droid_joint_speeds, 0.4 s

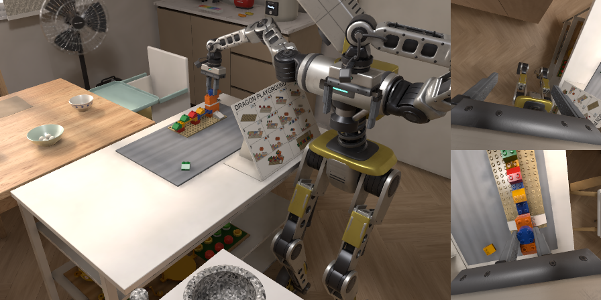R joints 76 131 -115 59 -54 65 -85, -74 -724 133, 14 0 -99, 2 -100 0, 30. L joints 144 42 -103 112 135 -98 69, 308 146 446, 0 0 -100, 0 -100 0, 110. Torso joints 409. Base. Camera 1195 583 924, -61 -59 -52, -69 72 -1

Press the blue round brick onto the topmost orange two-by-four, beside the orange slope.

[0.00, 0.00, -0.01, 0.00, 0.01, -0.01, 0.00, 0.60, 0.00, 0.00, 0.00, 0.00, 0.00, 0.00, 0.00, 0.00, 0.000, 0.000, 0.000, 0.000]
